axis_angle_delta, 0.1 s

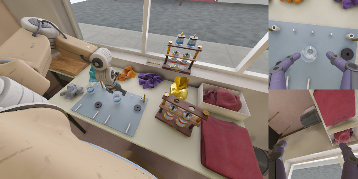R 460 -431 370, 40 -10 -91, 26 97 0, 126, tips 0 -74 146, 0 74 147. L 371 386 114, 30 12 -95, 37 -93 0, 63, tips 0 40 146, 0 -39 146. Base. Head 36 48. Camera 90 47 627, 54 39 -74, 59 -81 0

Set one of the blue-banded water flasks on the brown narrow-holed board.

right position: 0.0 0.0 0.0; thumb: 0.0 0.0 0.0; index: 0.0 0.0 0.0
left position: -0.6 1.1 -0.7; rotation: 0.34 -0.49 -0.80 1.6; gripper: 6.9; thumb: 0.0 0.2 0.0; index: 0.0 -0.3 0.0
base: 0.0 0.0 0.0
head: -0.1 0.0
